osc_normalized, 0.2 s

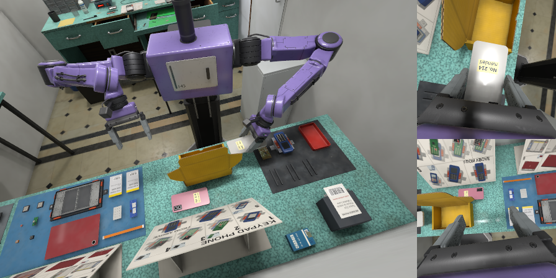R 418 -217 306, 48 13 -87, 26 -97 0, 94. L 361 193 123, 10 -46 -88, -98 -20 -1, 75. Base. Camera 806 66 821, -57 -4 -82, 7 99 -10

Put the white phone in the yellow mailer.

[0.000, 0.000, 0.000, 0.000, 0.000, 0.000, -1.00, 0.026, -0.284, -0.027, -0.002, 0.001, -0.008, -0.39, 0.000, 0.000, 0.000]
